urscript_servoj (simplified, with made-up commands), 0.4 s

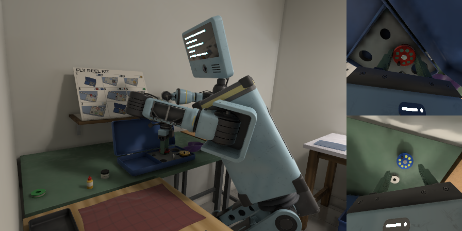R joints 130 54 -96 84 -85 92 -145, 574 -376 99, -1 -1 -100, -9 -100 1, 73. L joints 132 7 -104 102 97 -76 98, 421 -35 41, 1 0 -100, 9 -100 0, 57. Torso joints 337. Base. Camera -18 959 432, 36 -91 -18, -92 -38 5
right: servoj([2.2755, 0.9392, -1.6801, 1.4673, -1.4860, 1.5996, -2.5307])
right: rq_move(86)
left: servoj([2.3066, 0.1253, -1.8129, 1.7870, 1.6963, -1.3226, 1.7107])
left: rq_move(122)
set_torso([0.337])
set_base([0.000, 0.000, 0.0000])

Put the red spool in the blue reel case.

right: servoj([2.2684, 0.9387, -1.6815, 1.4657, -1.4894, 1.5921, -2.5277])
left: servoj([2.2971, 0.1230, -1.8196, 1.7854, 1.6858, -1.3158, 1.7128])
left: rq_move(135)
set_base([0.000, 0.000, -0.0001])
